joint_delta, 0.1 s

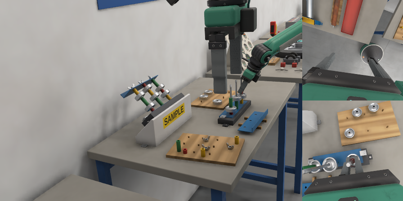R joints 88 74 -113 114 -127 52 63, 566 -423 96, 46 -5 -88, -12 -99 0, 14. L joints 23 110 -5 103 113 -104 10, 392 579 453, 0 0 -100, 0 -100 0, 110. Torso joints 724. Base. Camera 264 1134 611, 43 -84 -32, -90 -43 -10

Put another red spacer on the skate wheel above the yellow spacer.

R500500500501500501500514 B500500500
